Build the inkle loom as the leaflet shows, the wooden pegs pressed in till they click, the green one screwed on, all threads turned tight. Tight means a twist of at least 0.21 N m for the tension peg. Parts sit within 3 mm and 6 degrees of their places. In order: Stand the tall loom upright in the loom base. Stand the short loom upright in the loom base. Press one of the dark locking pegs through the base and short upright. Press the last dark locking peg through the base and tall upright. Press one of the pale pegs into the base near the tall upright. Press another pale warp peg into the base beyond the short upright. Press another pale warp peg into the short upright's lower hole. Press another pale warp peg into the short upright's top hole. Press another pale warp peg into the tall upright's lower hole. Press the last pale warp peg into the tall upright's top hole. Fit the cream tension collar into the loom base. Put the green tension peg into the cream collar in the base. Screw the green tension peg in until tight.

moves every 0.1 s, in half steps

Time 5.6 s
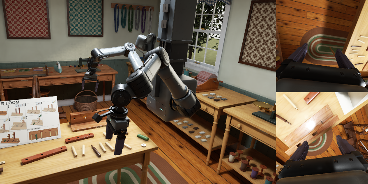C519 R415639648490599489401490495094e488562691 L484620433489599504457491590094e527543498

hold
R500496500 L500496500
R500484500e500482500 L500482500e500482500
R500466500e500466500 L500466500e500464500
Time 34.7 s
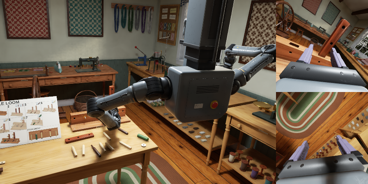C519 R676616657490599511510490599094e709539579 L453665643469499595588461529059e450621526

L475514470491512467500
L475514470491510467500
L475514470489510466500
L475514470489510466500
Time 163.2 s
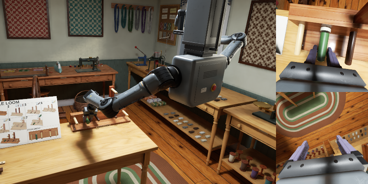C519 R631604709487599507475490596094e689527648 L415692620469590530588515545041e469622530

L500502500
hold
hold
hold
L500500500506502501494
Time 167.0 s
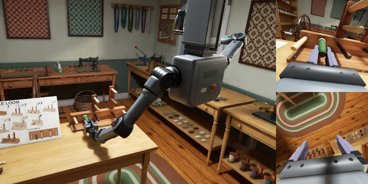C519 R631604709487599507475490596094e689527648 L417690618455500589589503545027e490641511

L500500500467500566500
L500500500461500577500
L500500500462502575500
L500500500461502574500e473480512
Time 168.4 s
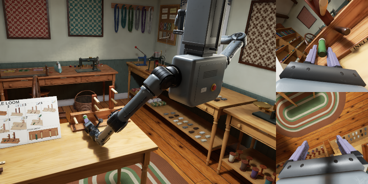C519 R631604709487599507475490596094e689527648 L417690618455500589554580527036e482636514

L500500500542500418500
L500500500549500404500
L503502499550500402500
L502500501550500402500
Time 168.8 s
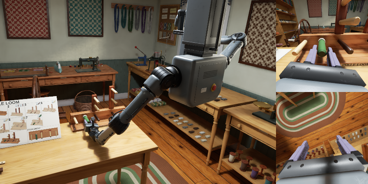C519 R631604709487599507475490596094e689527648 L417690618455500589589510545036e484637513

L500498500549500404500
L500500500549500404500
L500500500548500403493
L500500500548500403500e528520495
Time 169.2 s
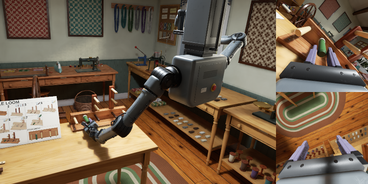C519 R631604709487599507475490596094e689527648 L417690618455500589567433534036e489641511

L498500499546498409500
L502502501530500443500
L500500500
L498498499501500498493
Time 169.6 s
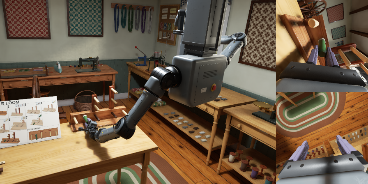C519 R631604709487599507475490596094e689527648 L417690618455500589539410519027e493643511

hold
hold
L500500500496500507500
L500500500478500543493
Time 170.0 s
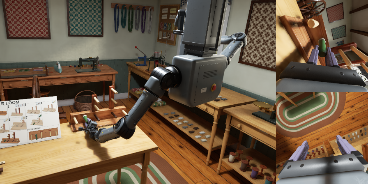C519 R631604709487599507475490596094e689527648 L417690618455500589545413522027e492643511

L500500500460500579504
L500500500452500594500
L500500500451500596500
L500500500451500596500
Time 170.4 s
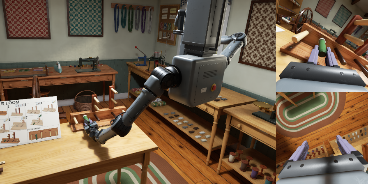C519 R631604709487599507475490596094e689527648 L417691618455500589586475544027e488640511

L500500500451500596500
L500500500451502596500
L500500500450502598510
L500500500450502598505
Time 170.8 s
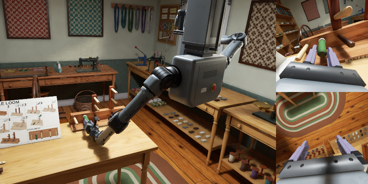C519 R631604709487599507475490596094e689527648 L417690618455500589574556538037e483637513

L500500500454500591500
L500498500471500555500e484488512
L502500501494500510500
L500500500520500461504
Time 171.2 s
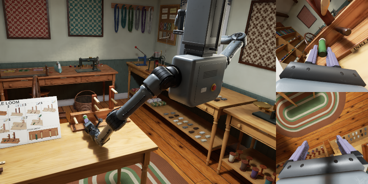C519 R631604709487599507475490596094e689527648 L417690618454500589555579528032e480634515

L502502501540500421500
L502502501548500406500
L500500500550500402500
L501500498550500402500
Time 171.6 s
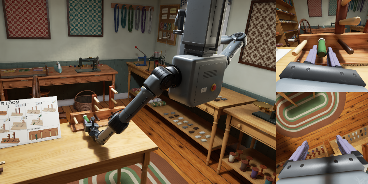C519 R631604709487599507475490596094e689527648 L417690618455500589589510545035e483637513

L500500500550500402500
L500500500549500404500
L500498500549498404493
L500500500549500404500
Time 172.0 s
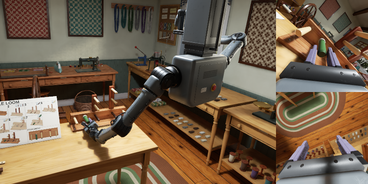C519 R631604709487599507475490596094e689527648 L417690618455500589566433534035e488640511

L500502500545500411500
L500500500527500444500
L501500498509500480493
L498498499
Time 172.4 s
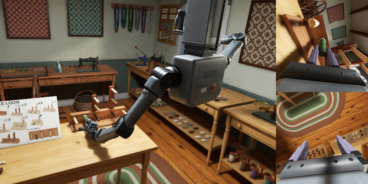C519 R631604709487599507475490596094e689527648 L417691618455500589539410520026e491642511

hold
hold
L498498499496500507493
L498498499479500541504
L498498499460500579500
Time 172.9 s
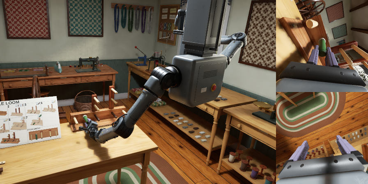C519 R631604709487599507475490596094e689527648 L417691618455501589550417526026e490641511

L498498499453500595500
L498498499452500597500
L500498500450500598500
L500498500450502598500
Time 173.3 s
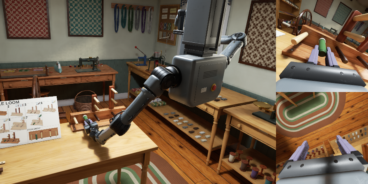C519 R631603709487599507475490596094e689527648 L417691618454501589588485545026e485638512

L500498500450502598500
L500498500451502596510
L500498500451502596505
L502498501454502591509
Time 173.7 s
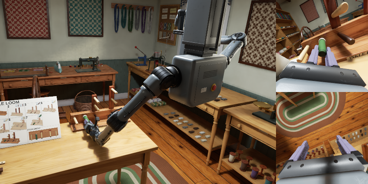C519 R631603709487599507475490596094e689527648 L417691618454500589569564535026e481635515

L502498501471502555500
L502498501492502518500
hold
L501504498502500492500
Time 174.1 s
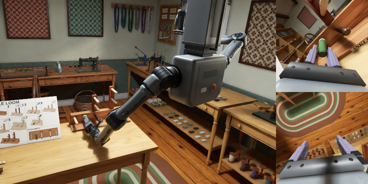C519 R631604709487599507475490596094e689527648 L417690618455500589550583526035e480634516

L500502500519500458500
L500500500540500421500
L502500501548500406500
L501502498549500404500
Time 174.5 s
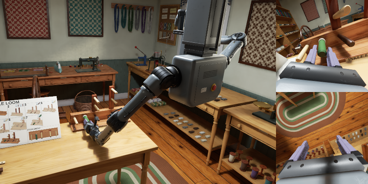C519 R631604709487599507475490596094e689527648 L417690618455500589581541541035e482636514

L500500500550500402500
L500500500550500402500
L500500500549500404500
L500500500549500404493
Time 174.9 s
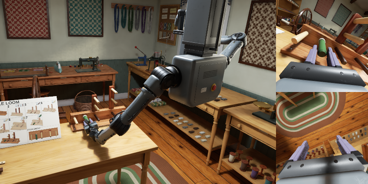C519 R631604709487599507475490596094e689527648 L417690618455500589582459541035e486639512

L500500500549498404500
L500500500545498408500
L501500498527500444500
L500500500510500483500
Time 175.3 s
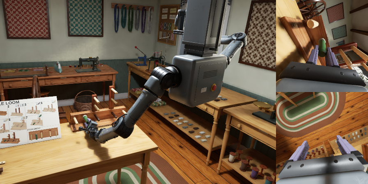C519 R631604709487599507475490596094e689527648 L417690618455500589540411521028e491642511

L499500502501500498493
L499498502500500500500
hold
L500500500496500507500
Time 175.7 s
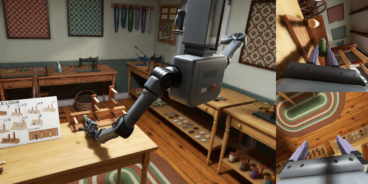C519 R631604709487599507475490596094e689527648 L417690618455500589539410520026e491642511

L500500500479500541493
L500500500460500579504
L500500500452500594500
L500500500450502598500
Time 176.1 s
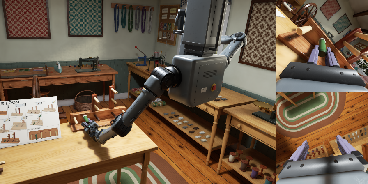C519 R631604709487599507475490596094e689527648 L417690618454500589575446539026e487640511

L500500500450502598500
L500500500451502596500
L500500500451502596500
L500500500450502598510
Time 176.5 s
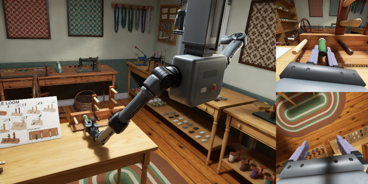C519 R631604709487599507475490596094e689527648 L417690618454500589586527544026e483636514

L500500500450502598505
L500500500454500591500
L500500500471500555500
hold
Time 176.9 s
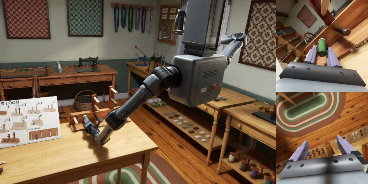C519 R631604709487599507475490596094e689527648 L417690618455500589551582526031e480634516

L500500500499500502504
hold
hold
hold
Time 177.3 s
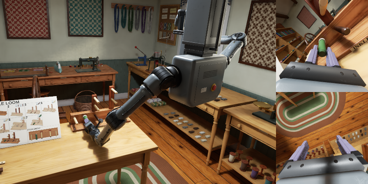C519 R631604709487599507475490596094e689527648 L417690618455500589550583525035e480634516

hold
hold
hold
L500500500521500459500
L500500500542500418500
